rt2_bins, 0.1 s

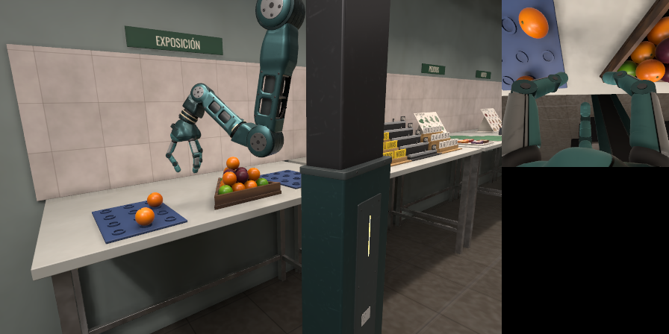R 386 128 153, -2 -4 -100, -62 -78 4, 63, tips 0 -40 152, 34 20 152, -35 20 152. Base. Camera -437 603 323, 72 -66 -19, -68 -73 -4

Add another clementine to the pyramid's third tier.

0 125 144 121 128 130 133 146 128 128 128 128 128 128 128 128 128 128 128 128
